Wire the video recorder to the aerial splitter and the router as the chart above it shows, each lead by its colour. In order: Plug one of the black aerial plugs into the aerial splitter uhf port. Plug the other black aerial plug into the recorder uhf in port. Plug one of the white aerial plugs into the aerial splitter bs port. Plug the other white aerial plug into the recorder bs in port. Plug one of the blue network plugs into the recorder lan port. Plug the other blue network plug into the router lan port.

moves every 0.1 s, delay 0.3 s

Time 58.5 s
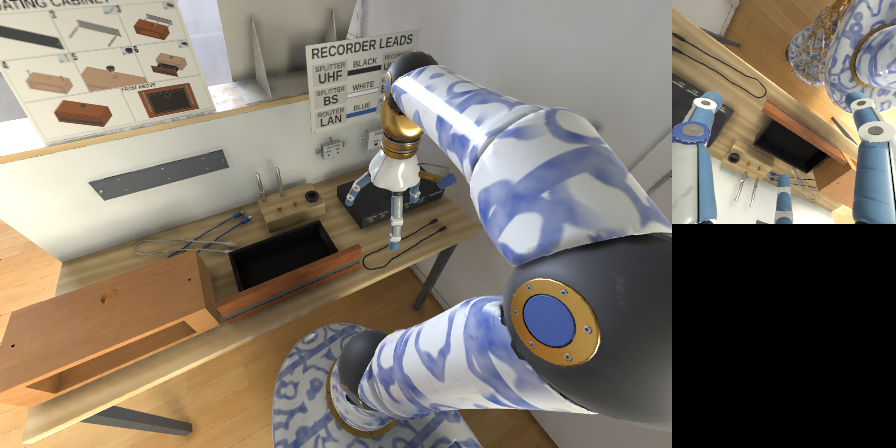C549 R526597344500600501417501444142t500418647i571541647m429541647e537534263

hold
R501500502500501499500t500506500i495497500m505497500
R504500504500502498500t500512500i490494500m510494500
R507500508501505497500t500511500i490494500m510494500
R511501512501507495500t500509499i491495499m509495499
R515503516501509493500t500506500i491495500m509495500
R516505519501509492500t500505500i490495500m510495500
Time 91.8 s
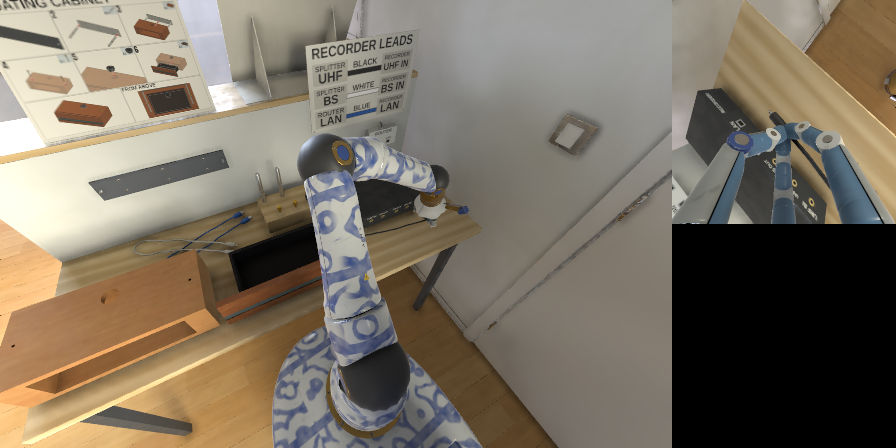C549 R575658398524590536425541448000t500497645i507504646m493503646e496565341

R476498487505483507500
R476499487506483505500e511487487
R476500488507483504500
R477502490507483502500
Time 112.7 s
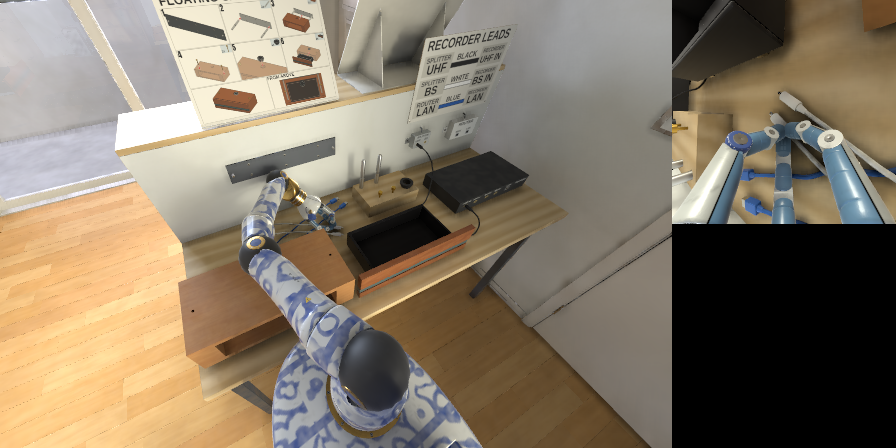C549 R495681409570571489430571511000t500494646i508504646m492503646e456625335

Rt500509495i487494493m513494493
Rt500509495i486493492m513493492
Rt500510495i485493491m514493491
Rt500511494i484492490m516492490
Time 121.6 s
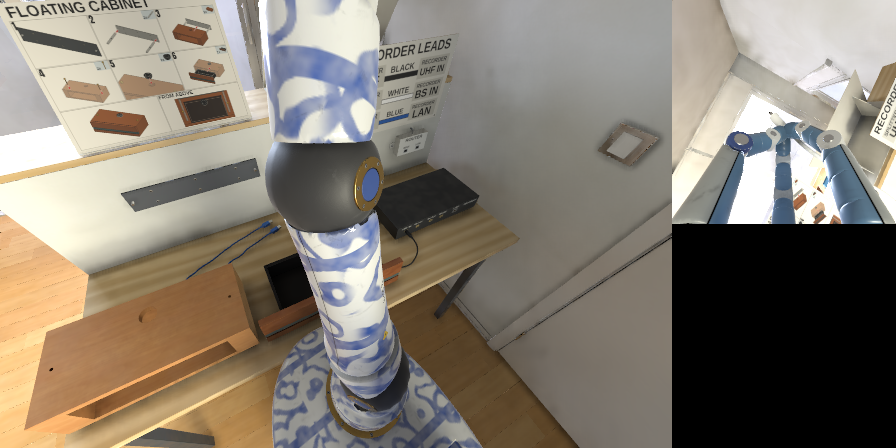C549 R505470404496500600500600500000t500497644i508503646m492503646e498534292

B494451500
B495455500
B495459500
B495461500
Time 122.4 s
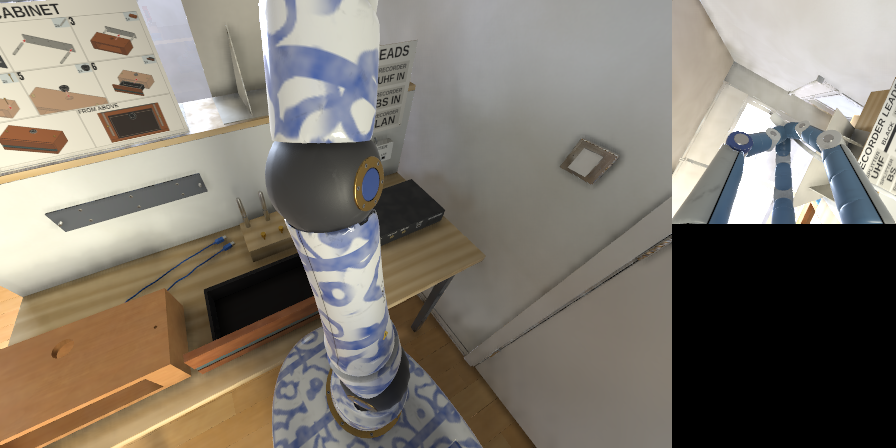C549 R505469404496500600500600500000t500497644i508503646m492503646e498534293

B498485500
B499490500
hold
hold
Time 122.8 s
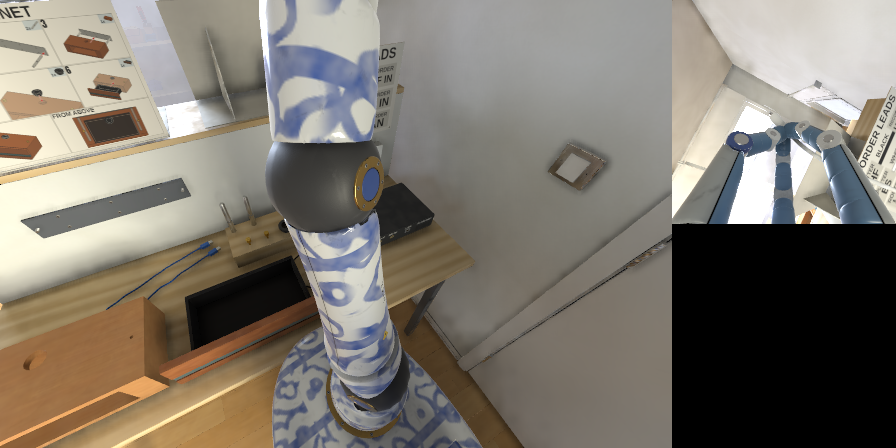C549 R506470404496500600500600500000t500497644i508503646m492503646e497534293

hold
hold
hold
hold
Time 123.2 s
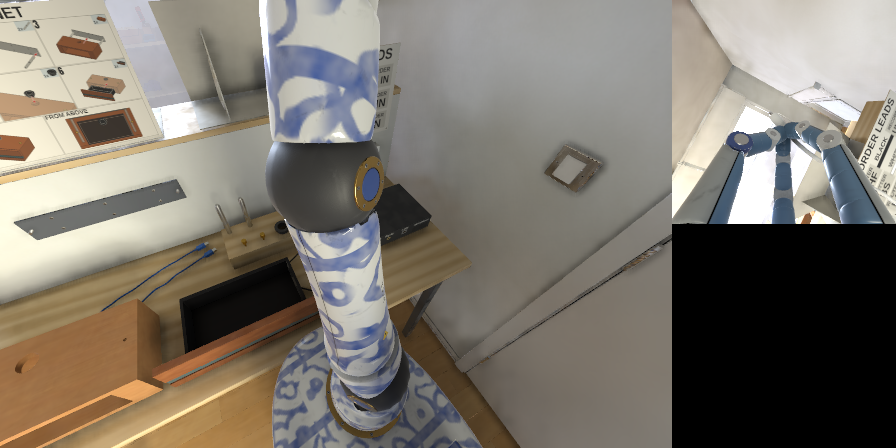C549 R505469404496500600500600500000t500497644i508503646m492503646e498534293

hold
hold
R502499501
R504499502501500499500
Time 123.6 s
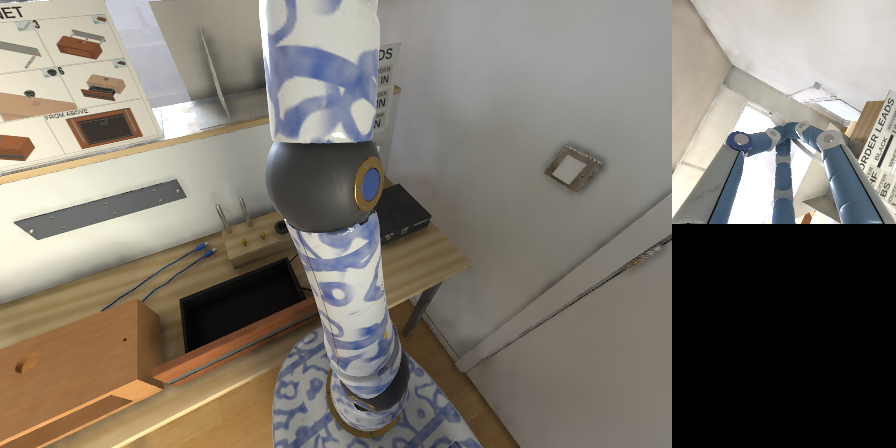C549 R505469404496500600500600500000t500497644i508503646m492503646e498534293

R507498503503500498500
R509496503504500498500
R510494504504500498500
R511493505504500499500
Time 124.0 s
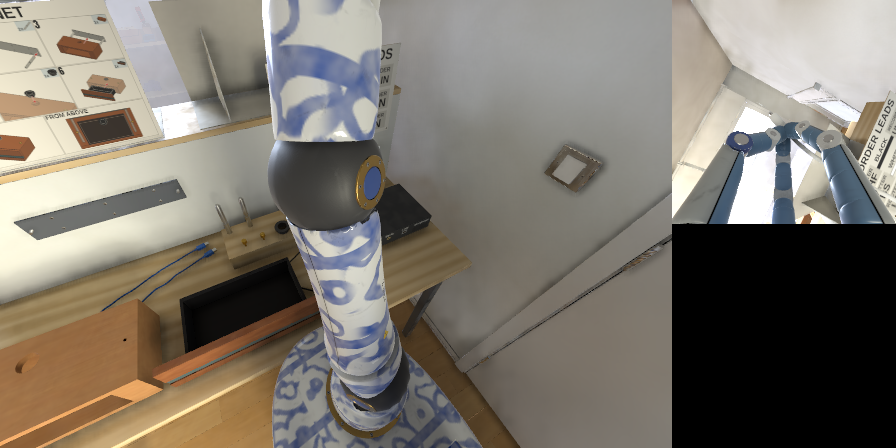C549 R506469404496499600501600501000t500497644i508503646m492503646e498534293

R510493505504500499500
R510493504505499499500
R510494504505499500500
R511494505505500501500
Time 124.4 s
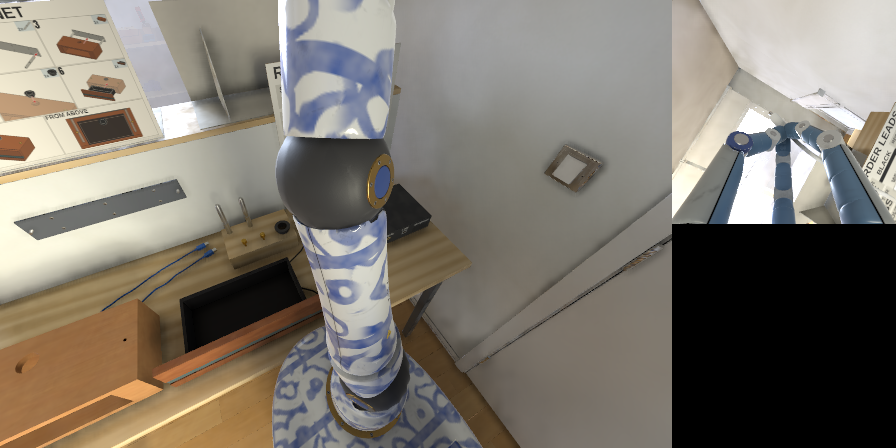C549 R510467406496494600503600506000t500497644i508503646m492503646e500534293

R512495505505500501500
R512496505505500501500
R512497505505500501500
R512498506504500502500
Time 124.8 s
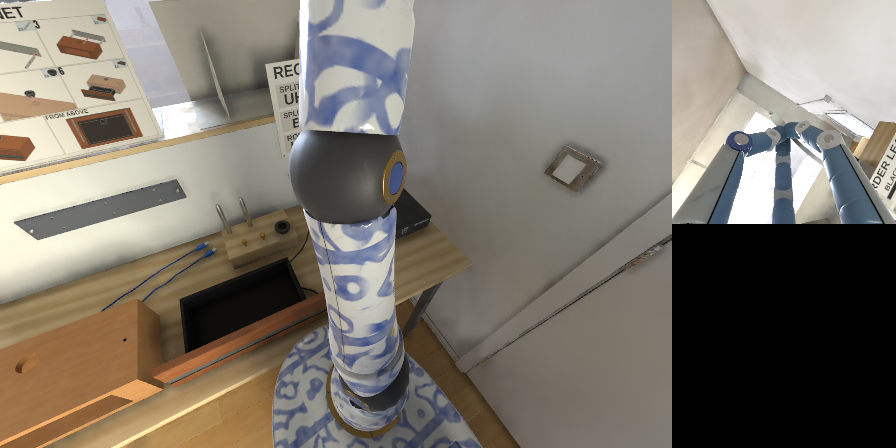C549 R515464408495487599503599513000t500497644i508503646m492503646e503534295

R512498507504500502500
R512499506504500501500
R511503505503499501500
R509507505501498501500
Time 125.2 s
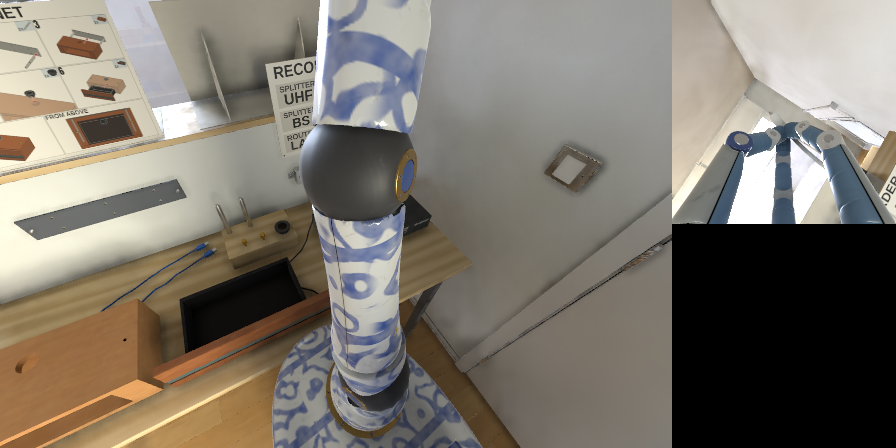C549 R520463410496480598501598520000t500497644i508503646m492503646e505534295

R506516503498495499500
R501526501494491497500
R495534498491488496500
R489539496489487495500
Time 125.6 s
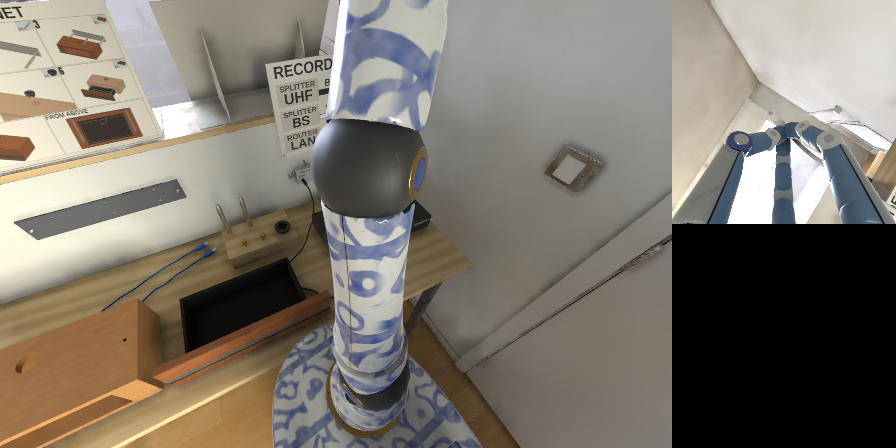C549 R525464413494476597499597524000t500497644i508503646m492503646e507533295

R484543494488486494500
R482544492488486494500
R479544491488486493500
R477545490488487493500t500525481
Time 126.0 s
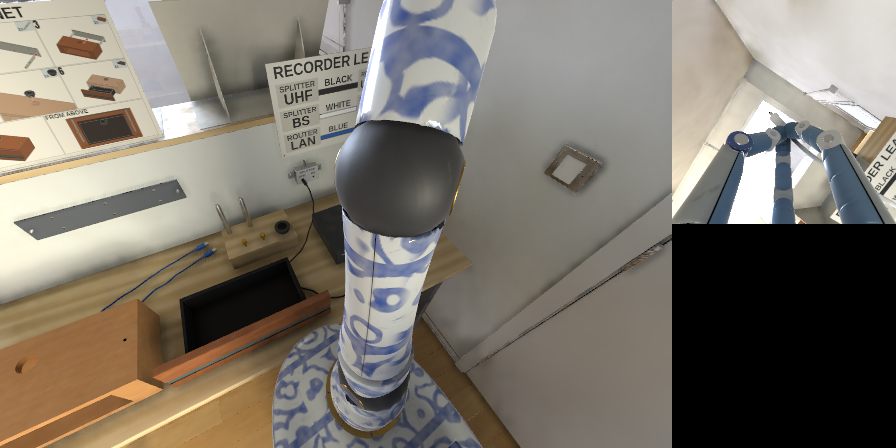C549 R522478413478488597502599513000t500497644i508503646m492503646e513532289

R474544489488487493500
R473544488489488493500
R472543489490488493500
R472542488490488494500
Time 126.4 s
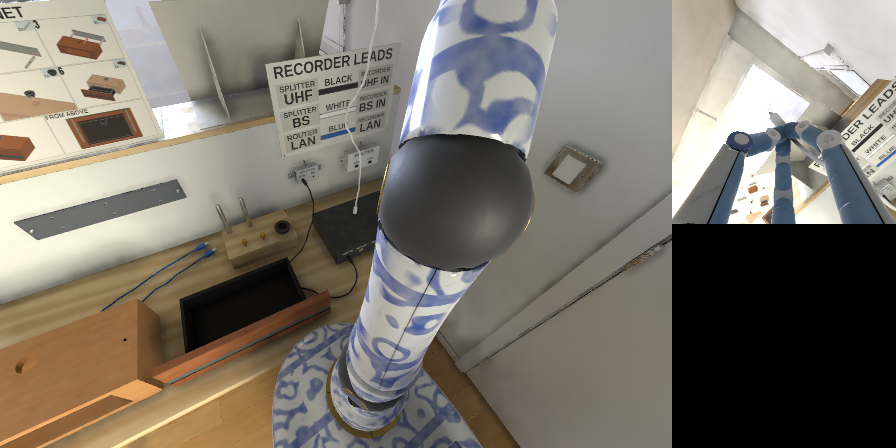C549 R513498409459506591510599498000t500497644i508503646m492503646e521531281

R471541488490489494500
R470542487490489493500
R470541488490489493500
R470541488491489494500
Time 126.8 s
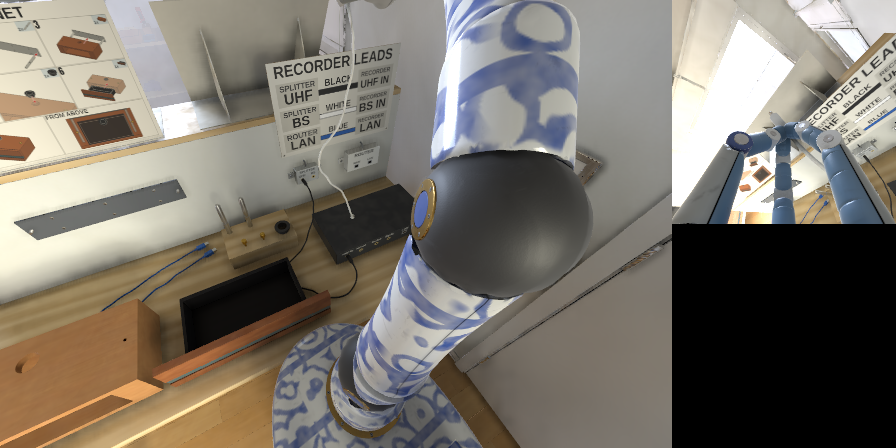C549 R501517404446523581521597487000t500497644i508503646m492503646e526531278

R470542488491489494500
R471541487492489494500
R471541488492488493500
R471541489492488493500m535481466
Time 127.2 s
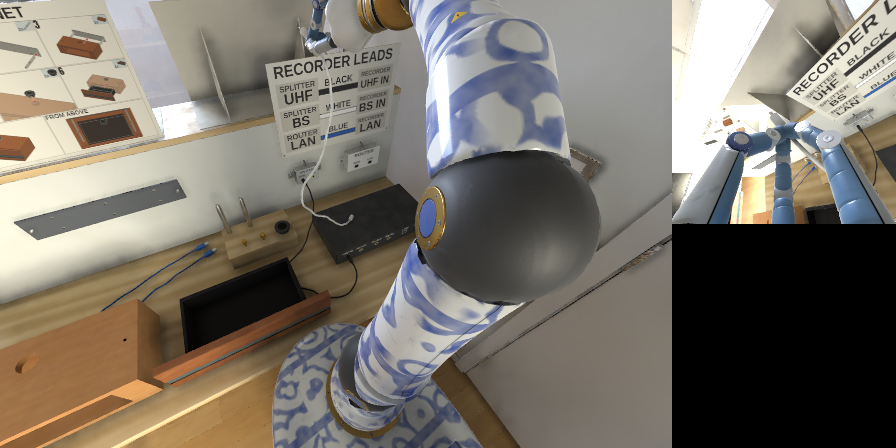C549 R488536398437539567533592478000t500497644i508503646m492503646e526531277

R471543489493488494500
R473543489493488494500
R475544490493487493500
R477545492494486492500
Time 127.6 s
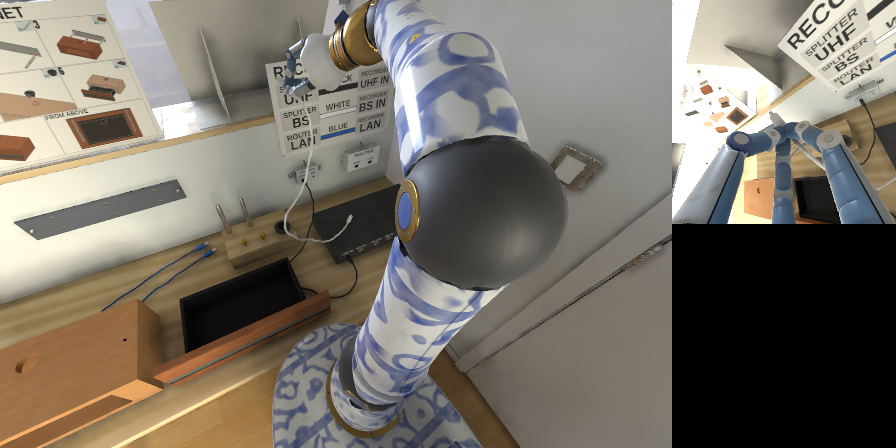C549 R475554392431552551546585475000t500497644i508503646m492503646e522531280

R482545494494486492500
R488543497495488493500e465507523
R497540503495495495500
R505538509496503496500
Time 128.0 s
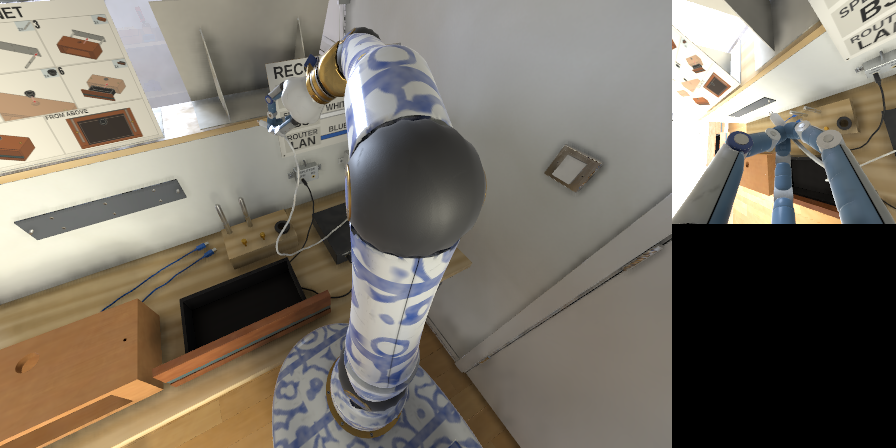C549 R464574387429563532559578477000t500497644i508503646m492503646e512531286

R514536514496511498500
R519536517496516499500
R523536520497518500500
R526535522497519500500
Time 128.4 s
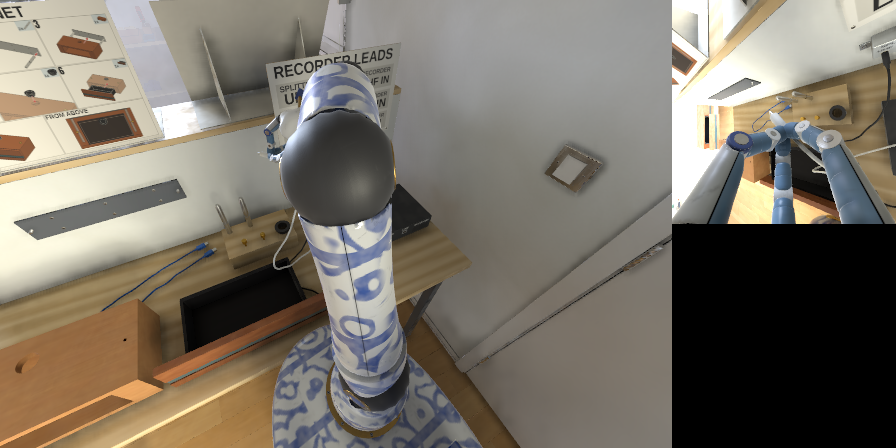C549 R462592388432571521567571477000t500497644i508503646m492503646e500534295

R528536523497519501500
R528537524497518502500
R527538526497517503500
R524538528497516503500
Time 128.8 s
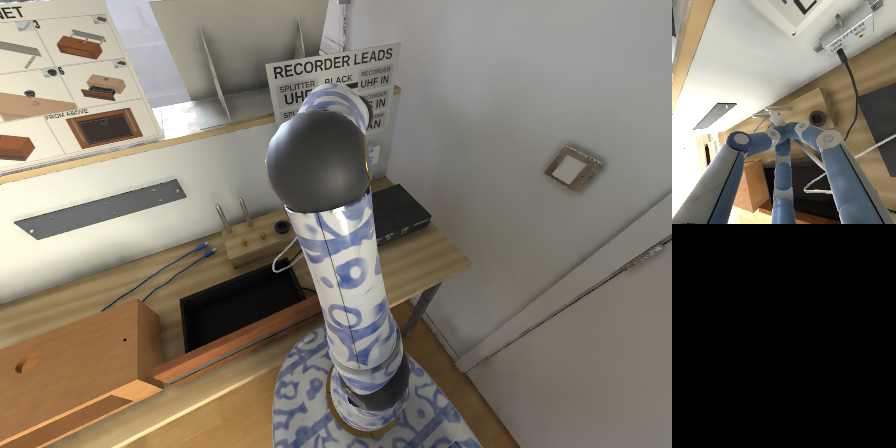C549 R471608397439572533558569457000t500497644i508503646m492503646e496537300

R521539530496516504500
R516539530496515505500
R509538530497514505500e490528534
R503536529497513505500
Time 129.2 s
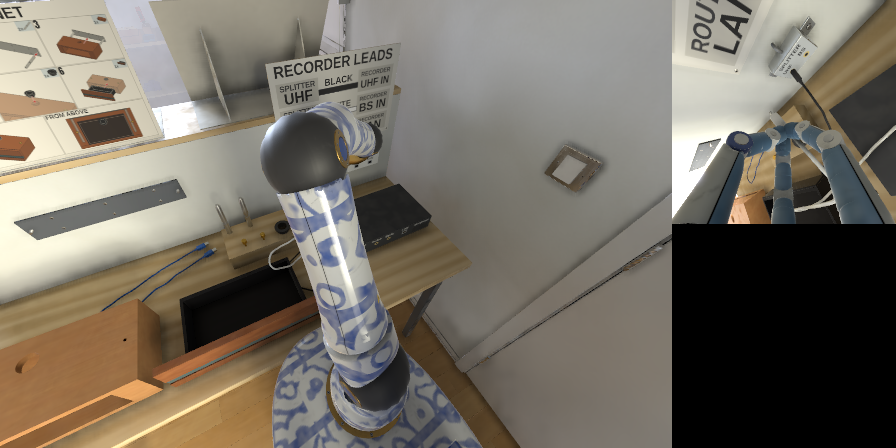C549 R483627410446572544541568439000t500497644i508503646m492503646e490546317

R499527522498510504500
R498517514499506503500
R498507506500503501500
hold
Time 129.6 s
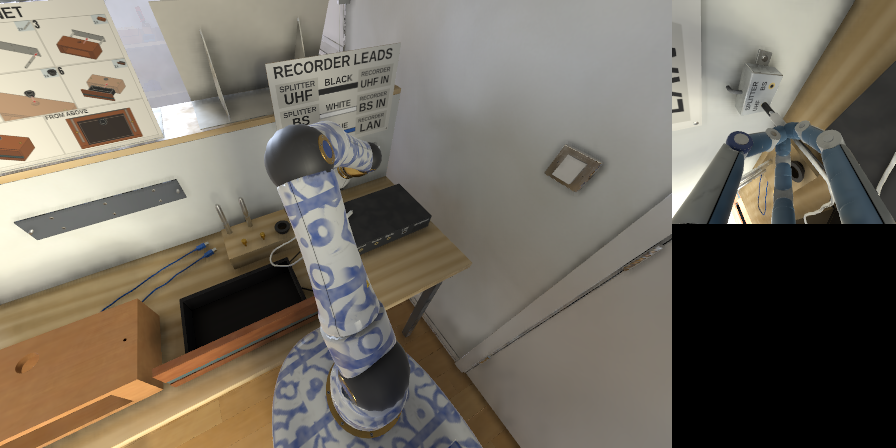C549 R487641421450571549525567430000t500497644i508503646m492503646e487555328

hold
hold
hold
hold
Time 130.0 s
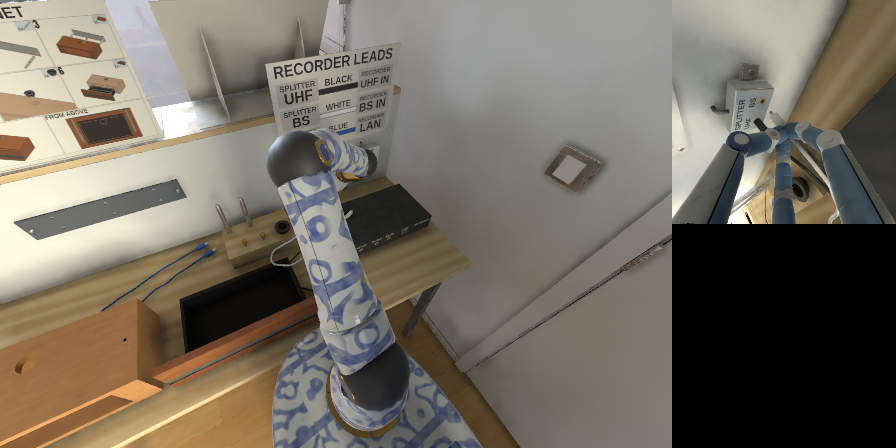C549 R486646425451570551519566428000t500497644i508503646m492503646e486559331

hold
R499500504501500501500
R498500507
R498501509501499500500
R498501510501499500500
R498500509501499501500
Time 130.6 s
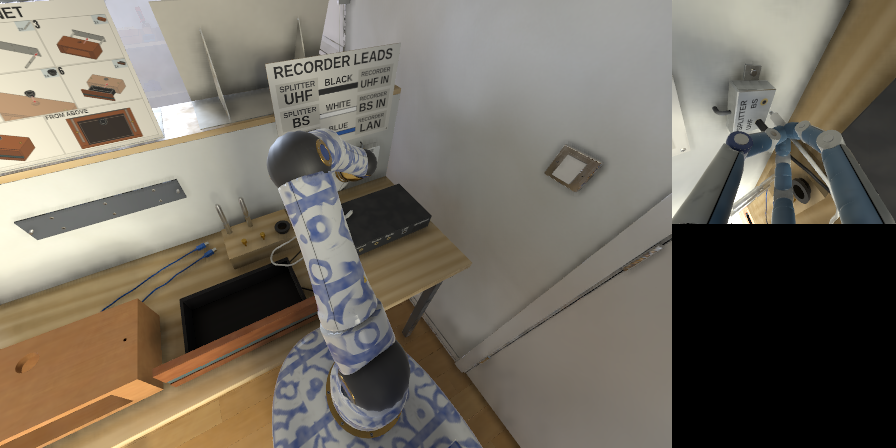C549 R486646426450569552518567428000t500497644i508503646m492503646e486559332

R498499505
R498499503501500500500
R498500502
R499500502
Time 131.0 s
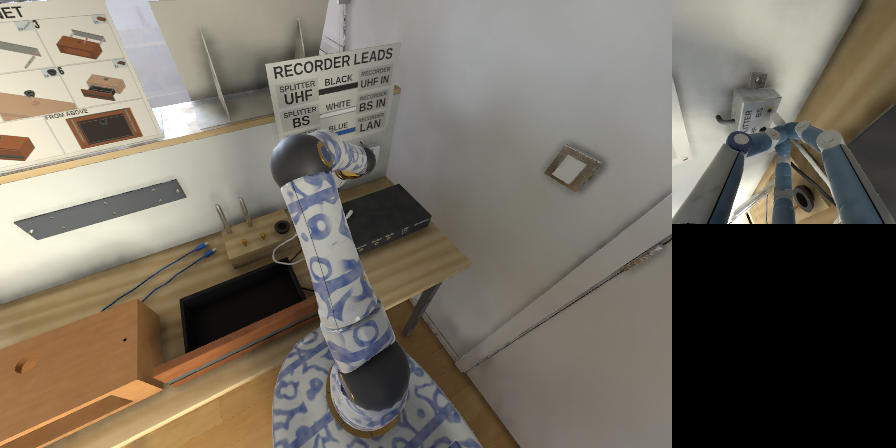C549 R485646430449569552519568429000t500497644i508503646m492503646e487561334

hold
hold
hold
hold
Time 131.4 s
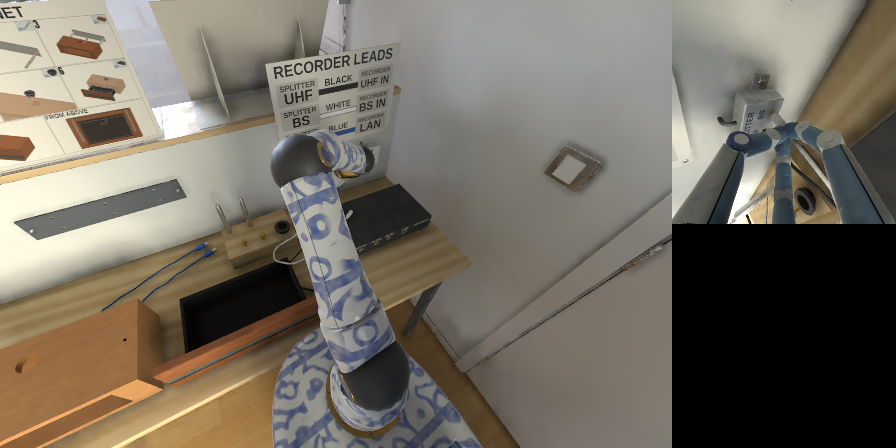C549 R484646431449568552519568429000t500497644i508503646m492503646e486562334

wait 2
R500500504497500507500
R500501506493500514500
R501502508492500517500i466481467
R500502507492500518500
R500502507492500518500
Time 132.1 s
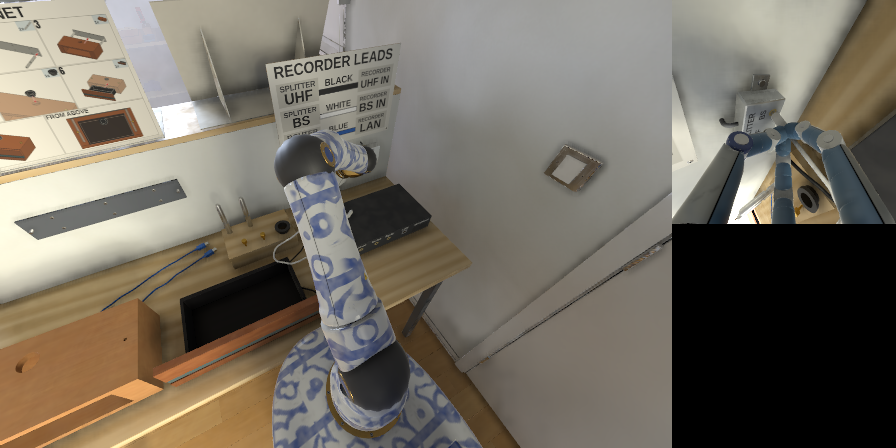C549 R484646432445567550515567427000t500497644i507504646m492503646e488563336

R499502508493500515500
R497501507499500504500
R494499506506500491500
R492499505509501485500
